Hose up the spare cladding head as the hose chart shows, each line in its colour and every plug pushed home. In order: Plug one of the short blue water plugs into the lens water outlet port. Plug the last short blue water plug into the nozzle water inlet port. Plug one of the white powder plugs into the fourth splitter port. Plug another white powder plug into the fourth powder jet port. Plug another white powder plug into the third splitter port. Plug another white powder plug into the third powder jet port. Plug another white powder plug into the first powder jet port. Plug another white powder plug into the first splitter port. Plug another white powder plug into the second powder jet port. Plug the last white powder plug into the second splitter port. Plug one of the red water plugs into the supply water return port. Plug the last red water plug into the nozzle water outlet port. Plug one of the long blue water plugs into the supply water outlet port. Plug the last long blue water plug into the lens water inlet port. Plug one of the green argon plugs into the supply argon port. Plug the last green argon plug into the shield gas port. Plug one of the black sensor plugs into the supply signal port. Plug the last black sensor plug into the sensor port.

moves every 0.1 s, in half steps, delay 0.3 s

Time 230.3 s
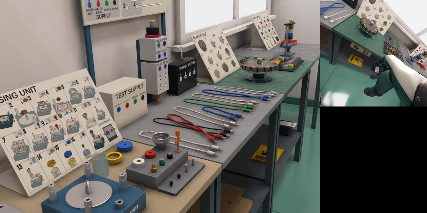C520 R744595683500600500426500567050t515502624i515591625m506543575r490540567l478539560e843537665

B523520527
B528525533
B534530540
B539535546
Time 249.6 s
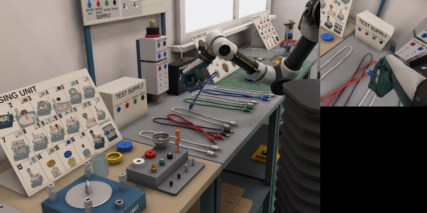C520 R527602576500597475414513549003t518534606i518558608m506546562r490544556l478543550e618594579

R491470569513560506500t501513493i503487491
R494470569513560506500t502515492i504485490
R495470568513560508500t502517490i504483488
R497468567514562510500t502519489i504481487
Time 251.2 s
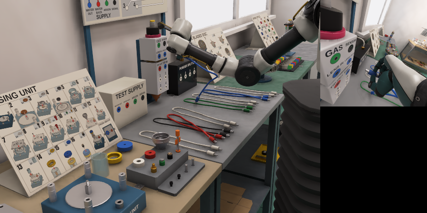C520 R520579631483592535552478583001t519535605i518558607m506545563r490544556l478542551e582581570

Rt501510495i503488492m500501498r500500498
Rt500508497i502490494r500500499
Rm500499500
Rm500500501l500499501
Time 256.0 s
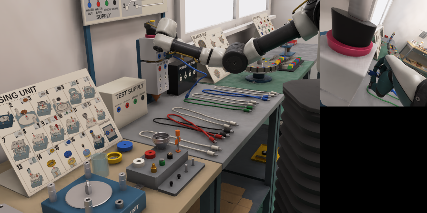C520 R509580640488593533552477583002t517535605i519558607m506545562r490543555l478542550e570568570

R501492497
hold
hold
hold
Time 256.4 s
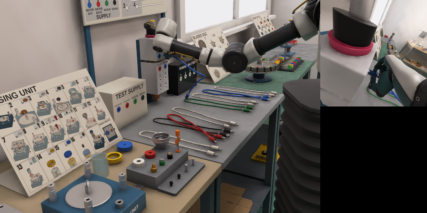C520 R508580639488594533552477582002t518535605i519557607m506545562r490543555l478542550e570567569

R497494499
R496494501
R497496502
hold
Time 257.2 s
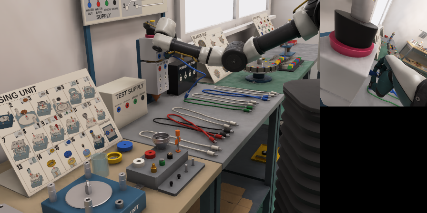C520 R508580640488594533552477582002t517535605i519558607m506545562r490543555l478542550e569566569

R491490501501506502500
R489492502501506502500
R488494503501508502500
R484496506501510502500
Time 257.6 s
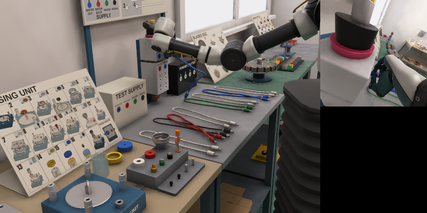C520 R507579640488593534555478581002t517535605i519558607m506545562r490543555l478542550e568565569

R484496506501508502500
R483496504502506503500t505521487i504479485
R483496507502506503500
R486498504
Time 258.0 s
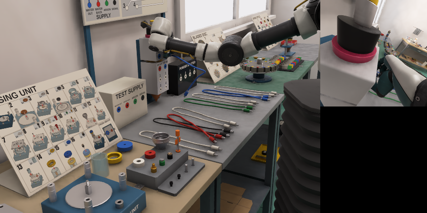C520 R506579640490593535560477577002t515535605i519558608m506545562r490543555l478542550e565560568

R489498502500502500500
R489498502
hold
hold
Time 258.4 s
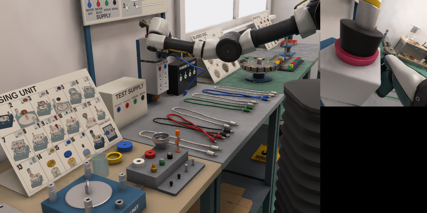C520 R505579641490593536563478574001t514536605i519558608m506545562r490543555l478542550e563556567

hold
hold
hold
hold
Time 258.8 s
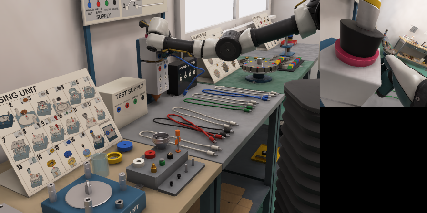C520 R505579641491593536564478574001t514536605i519558608m506545562r490543555l478542550e562556567

hold
hold
hold
hold
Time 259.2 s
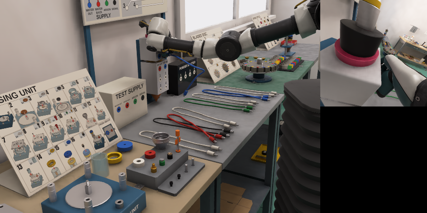C520 R505579641491593536564478574001t514536605i519558608m506545562r490543555l478542550e562556567

hold
R496498501499490498500t505514493i503485491
R503498498498480497500t501503498i500496498
R506498498498480497500t500499500i501501500
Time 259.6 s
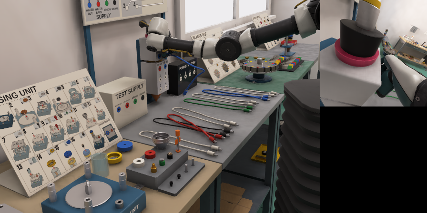C520 R505579641491593536564478574001t514536605i519558608m506545562r490543555l478542550e562556567

R508498497498486497500t499496500i501503500
R503494498499502498500t499494501i500506500m500500501r500499501l500500501
R499488498501516502500t501491501i499507500m500499505r500498504l500499503
R503474493500504500500t502494501m500498507r500497505l501497504
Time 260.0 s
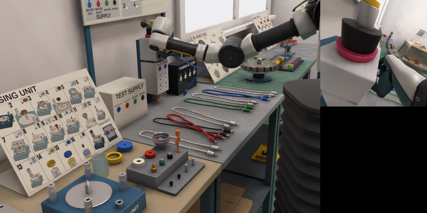C520 R505578640488593534555478581003t514535605i519560608m506545562r490543555l478542550e566562568

R514468488499488498500t503498500i499502499m500498508r500499506l501499504
R534458482495488503500t502501500m500500506r500499504
R547452480489494512500t501498500i499502500m500500504l500500502
R544464504479496526500r500500502l500500502
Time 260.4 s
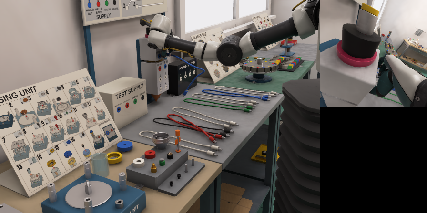C520 R505576640489593534556478580015t515526606i518567608m506544568r490540560l478539554e565560568

R531484532470496534500t500498500m500500501r500500502
R526496545466496535500r500500502l500500502
R525504541463494532500m500500501r500500502
R525510534463496527500
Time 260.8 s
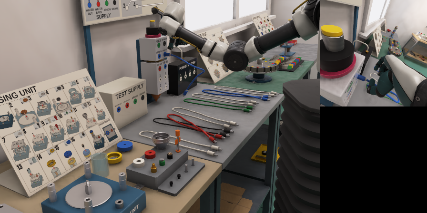C520 R513569639474594522554495584017t517524606i517569608m506543573r490540564l478540557e572567574

R528512527462496523500l501500501
R528520520460498520500
R529524514461502517500
R526520507467502512500
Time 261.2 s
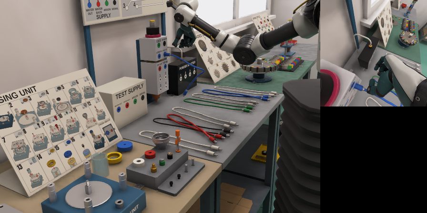C520 R517571647453588496549529582017t517524606i517569608m506543574r490540566l478540558e586564591

R520510501476502507500
R511502498488502503500
hold
hold
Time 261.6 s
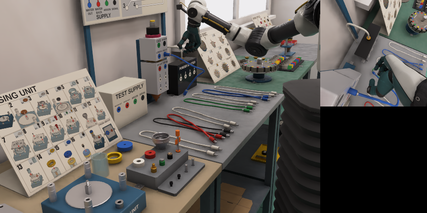C520 R522576650444579475545554571017t517524606i517569608m506543574r490540566l479540559e600559604

R502496499
hold
B498497502
B494490506
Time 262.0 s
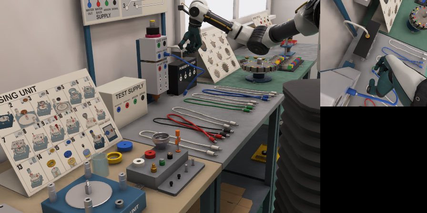C520 R523576649443578473545557569017t517524606i517569608m506543574r490540566l479540559e603558606

R504498499498500501500 B489483510
B485478512
B482474515
B479469517
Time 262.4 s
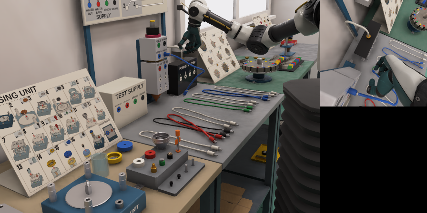C520 R522576650444578472544557569017t517524606i517569608m506543574r490540566l479540559e603558607

B478467518
B479468518
B480470518
B482472517
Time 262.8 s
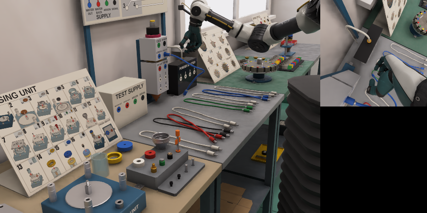C520 R524576657445577469541558571017t517524606i517569608m506543574r490540566l479540559e606557617

B485476514
B488482510
B492489506
hold
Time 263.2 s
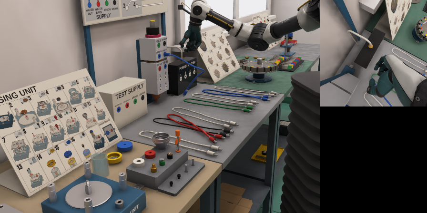C520 R524576663446577466537558573017t517524606i517569608m506543574r490540566l479540559e608558628

hold
hold
hold
hold
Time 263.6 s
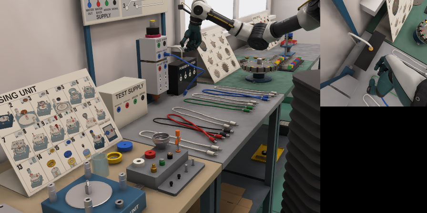C520 R525576666447577465536558573017t517524606i517569608m506543574r490540566l479540559e609558633

hold
hold
hold
hold
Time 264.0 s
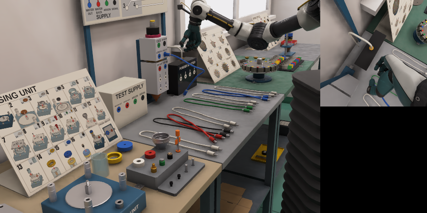C520 R524576666447577465536558574017t517524606i517569608m506543574r490540566l479540559e609558632

R508510494488502501500
R517524493477504501500
R526536492467508501500
R531544489457514500500
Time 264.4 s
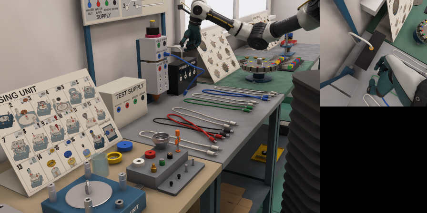C520 R524576665447577464536558573017t517524606i517569608m506543574r490540566l479540559e609558633

R533546485453518498500
R537546483452522496500
R537544480452526496500
R537540480453530495500
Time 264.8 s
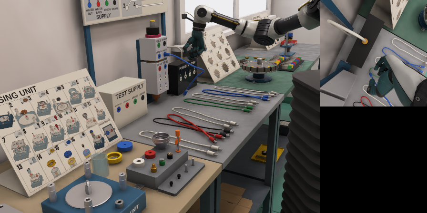C520 R529585663443565449541576551017t517524606i517569608m506543574r490540566l479540559e617554638

R537540480451532492500
R537540480453534491500
R536540478453536488500
R533538478453538488500
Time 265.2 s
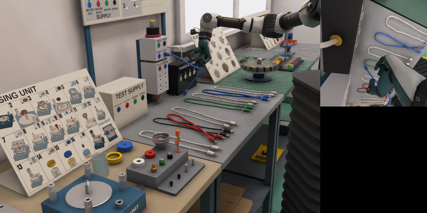C520 R536595659433547442550586512017t517524606i517569608m506543574r490540566l479540559e627549643

R530542477452540486500
R525542476455538487500
R514544474462532490500
R503544476470524491500
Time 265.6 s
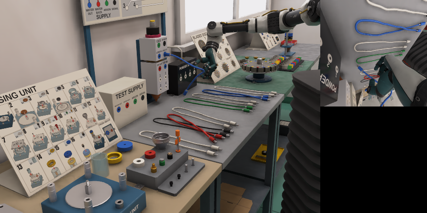C520 R542604655421533449554577466017t517524606i517569608m506543574r490540566l479540559e633545646

R492532481485512496500
R488518486
R493506493
hold
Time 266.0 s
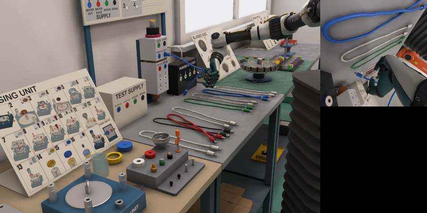C520 R543614652413528459549560437017t517524606i517569608m506543574r490540566l479540559e635551644

hold
hold
R477506487501498497500
R454516478500496493500
R441520470501496490500
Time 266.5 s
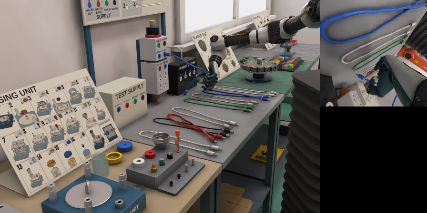C520 R542616651413528459549560436017t517524606i517569608m506543574r490540566l479540559e633555642

R444518470502498492500
R453514473501498494500
R466510477
R476506482
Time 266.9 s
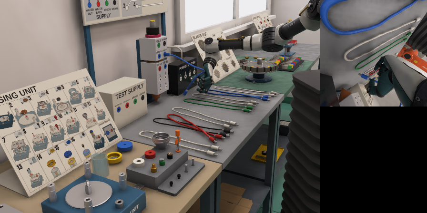C520 R534620647415531457553558438017t517524606i517569608m506543574r490540566l479540559e623564636

R484504487
R492500491
R497498492
R499496496
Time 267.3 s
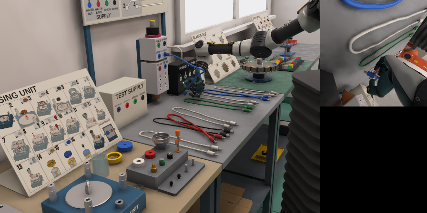C520 R525623643417533456555556438017t517524606i517569608m506543574r490540566l479540559e610566628

R502496496
hold
hold
hold
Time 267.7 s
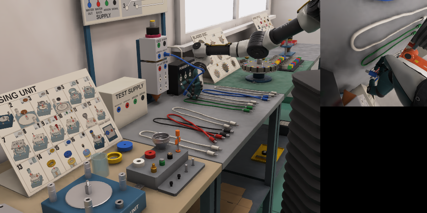C520 R523624642416533456555557438017t517524606i517569608m506543574r490540566l479540559e607566626

hold
R505492497
R507492496
hold
hold
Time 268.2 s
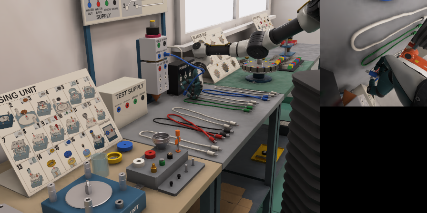C520 R523624642416533456555557438017t517524606i517569608m506543574r490540566l479540559e607566626

hold
Rt501505500i501495500
R504494495
Ri501495500
Rt500502500i500495500
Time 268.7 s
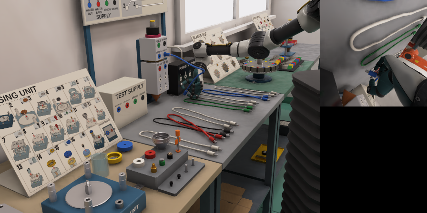C520 R523624642416533457555557438017t517524606i517569608m506543574r490540566l479540559e608567626

Ri500495500
Rt500502500i501495500
Rt500503500i501495500
Rt500504500i501495500
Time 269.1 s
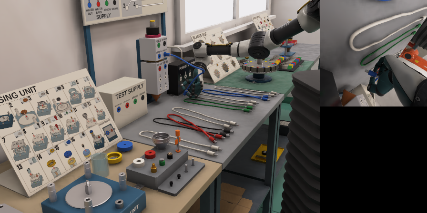C520 R523624642416533457555557438010t518529606i518564608m506543574r490540566l479540559e608567627

Rt500503499i500496498
Rt501512494i502488492m500500497r500500498l500500499
R502490496t503520488i504482486r500500497l500500497
R502468499t503522486i505480485m500500497
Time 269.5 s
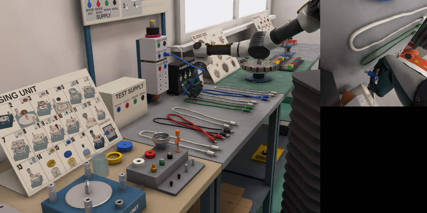C520 R523624642416533456555557438005t518531607i519558609m506543574r490540566l479540559e608567627

R504440502t503522487i505478485m500500497r500500497l501500498
R521416505504494499500t503523486m500500497r500500497l501501498
R538402506508484497500i505478484m500500497l501501498
R556402501511472495500m500500497r500500497l500500498
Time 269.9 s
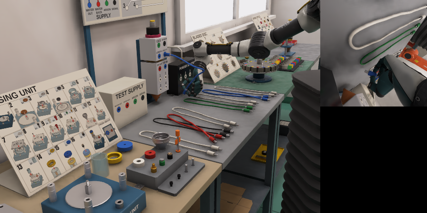C520 R523621642416533457555557438002t518534606i519557607m507543572r490540563l479540557e610566628

R567406496516464494500m500500497l500500498
R568410483514460493500m500500497r500501497l500500498
R565412468513456491500
R557420452510454493500m500501498l500501498
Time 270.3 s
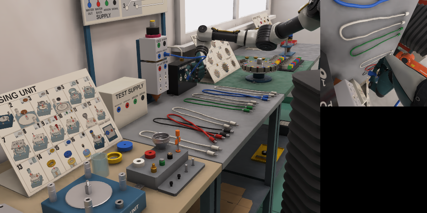C520 R530603643423538450562558448001t518534606i518557608m507543568r490540560l479540554e620559637

R548426434506454498500i505478483m500501498r499501498
R534440417499456503500
R520456405493460507500
R501476393483468511500m500501499r500502499
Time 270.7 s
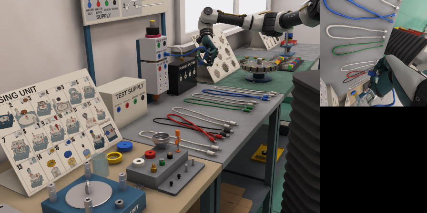C520 R544585636444548433578559477001t518534606i519557608m507544565r491541558l479541552e627546644

R490492391479476512500
R486500415481486511500
R490500442485492510500
R494498470
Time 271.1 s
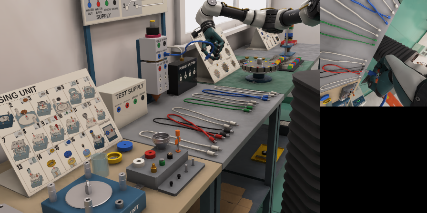C520 R549576616463543417578562497002t518534606i519557608m507545563r490542556l478541551e627545644

hold
hold
hold
hold
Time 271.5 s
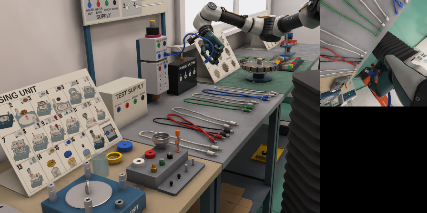C520 R547576602467531411575566496002t519534606i518557608m507545562r490543556l478541551e624552641

hold
R499498498
R499500498
hold
hold
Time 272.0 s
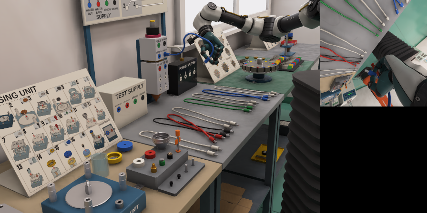C520 R547576602467531411575566496002t519534606i518557608m507545562r490543556l478541551e624552641

hold
B499498499
B496494496
B491487493
B486481489
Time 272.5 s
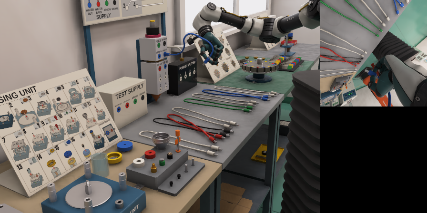C520 R547576602467531411575566496002t519534606i518557608m507545562r490543556l478541551e623553641

B483476486
B480471483
B479469482
Rt501522486i505477482 B478468482
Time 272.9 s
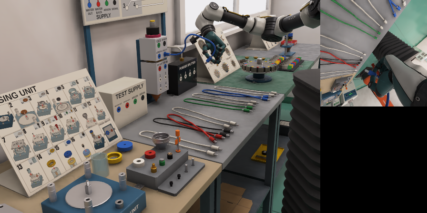C520 R551576609465532412575566494002t519534606i518557608m507545562r490543556l478541551e629553647

B479469483
B480471483
B483476485
B486480488
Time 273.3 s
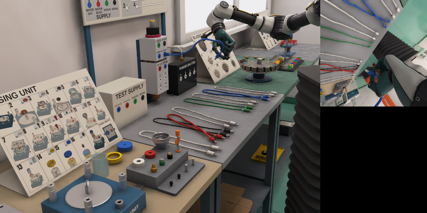C520 R564577629461531414574566490002t519534606i519557608m507545562r490543556l478541551e644553662

R499496496 B490486492
B495493496
hold
hold
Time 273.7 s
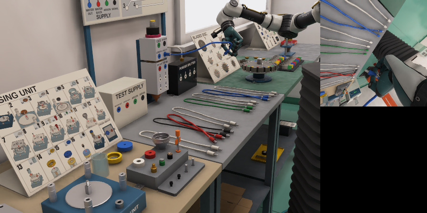C520 R576576645457531415574566487002t518534606i519557608m507545562r490543556l478541551e656553674

hold
hold
hold
hold
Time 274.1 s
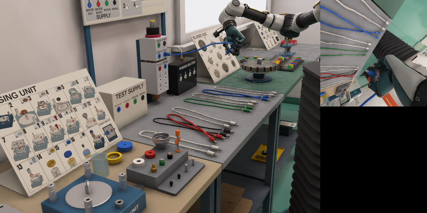C520 R577576647456532416574566487002t518534606i519557608m507545562r490543556l478541551e659553676

hold
hold
hold
hold
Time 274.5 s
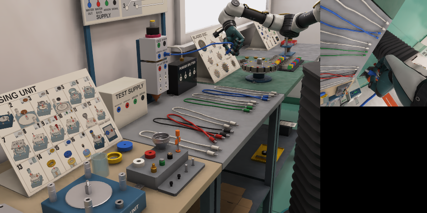C520 R577576647456531416574566486002t518534606i519557608m507545562r490543556l478541551e658553676

R483514499498506504500
R461532500496512505500
R441550498496514505500
R428560500503516505500
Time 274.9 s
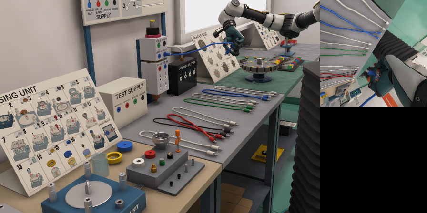C520 R577576647456532416574566486002t518534606i519557608m507545562r490543556l478541551e658553676

R423554501514518503500
R422536499525516505500
R422508495533514514500
R422488487539512527500
